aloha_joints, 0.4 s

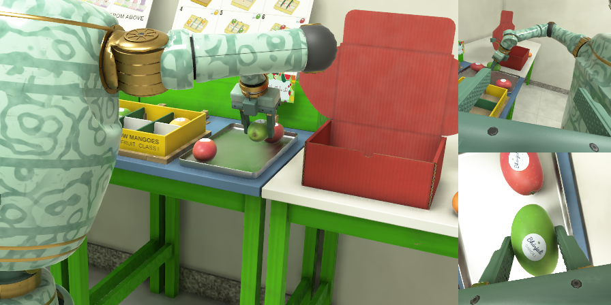R joints 117 65 -116 110 -129 73 38, 558 -353 848, 37 -5 -93, -12 -99 0, 53. L joints 31 42 22 134 -76 93 -54, 346 195 1117, 1 -100 -7, -100 -1 0, 110. Torso joints 216. Base. Camera -939 -695 1334, 91 25 -34, 28 -96 4
[0.548, 0.728, 0.388, 2.338, -1.330, 1.631, -0.934, 1.00, 2.044, 1.139, -2.029, 1.925, -2.254, 1.272, 0.658, 0.48, 0.216, 0.000, 0.000, 0.000]

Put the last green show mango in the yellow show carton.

[0.535, 0.726, 0.386, 2.336, -1.335, 1.634, -0.946, 1.00, 2.139, 1.050, -1.998, 2.043, -2.257, 1.430, 0.763, 0.44, 0.219, 0.000, 0.000, 0.000]
